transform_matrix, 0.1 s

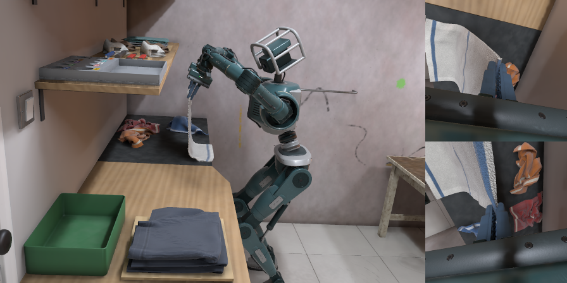R 466 -80 1124, 41 0 -91, 91 1 41, 4. L 467 161 1126, 40 0 -91, 91 0 40, 4. Base. Camera 475 2026 1516, -6 -95 -31, -100 5 6
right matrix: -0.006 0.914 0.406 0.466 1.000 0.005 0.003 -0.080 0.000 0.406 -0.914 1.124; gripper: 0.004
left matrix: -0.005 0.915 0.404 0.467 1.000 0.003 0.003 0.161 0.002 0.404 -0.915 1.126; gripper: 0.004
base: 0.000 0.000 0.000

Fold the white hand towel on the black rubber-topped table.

right matrix: -0.006 0.904 0.428 0.491 1.000 0.005 0.004 -0.079 0.002 0.428 -0.904 1.102; gripper: 0.000
left matrix: -0.004 0.901 0.434 0.493 1.000 0.003 0.003 0.161 0.001 0.434 -0.901 1.105; gripper: 0.000
